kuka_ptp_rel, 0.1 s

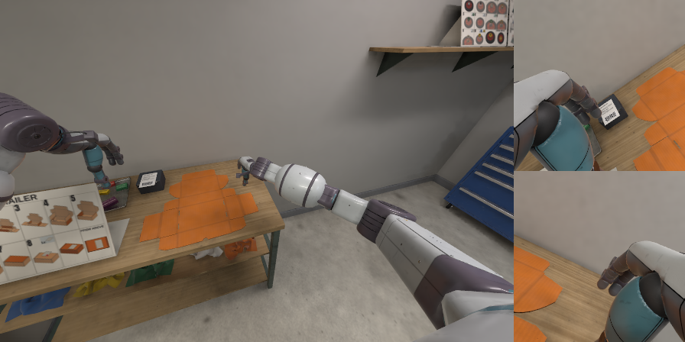R joints 64 35 -59 85 18 -45 59, 897 -142 941, 36 15 -92, 93 0 36, 90, tips 22 3 153, 30 112 155, 6 113 154. L joints 66 55 -34 117 49 -90 40, 694 309 1202, 10 3 -99, -100 -1 -10, 89, tips 22 -3 153, 30 -112 155, 6 -113 154. Torso joints 539. Base. Head -15 37. Camera 152 -22 1531, 77 -21 -60, -26 -97 0

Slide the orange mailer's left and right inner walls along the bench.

R: PTP_REL {A1 0.02, A2 -0.07, A3 -0.03, A4 -0.14, A5 0.02, A6 0.04, A7 -0.04}
R: GRIP(70.2)
R: SET_thumb({thumb_x 0.0, thumb_y 3.2, thumb_z 0.0})
R: SET_index({index_x 0.0, index_y -2.9, index_z 0.1})
R: SET_middle({middle_x 0.0, middle_y -3.3, middle_z 0.0})
L: PTP_REL {A1 -1.50, A2 -0.60, A3 -0.70, A4 -1.07, A5 -3.00, A6 2.39, A7 0.25}
L: GRIP(70.0)
L: SET_thumb({thumb_x 0.0, thumb_y -3.2, thumb_z 0.1})
L: SET_index({index_x 0.0, index_y 2.9, index_z 0.1})
L: SET_middle({middle_x 0.0, middle_y 3.0, middle_z 0.0})
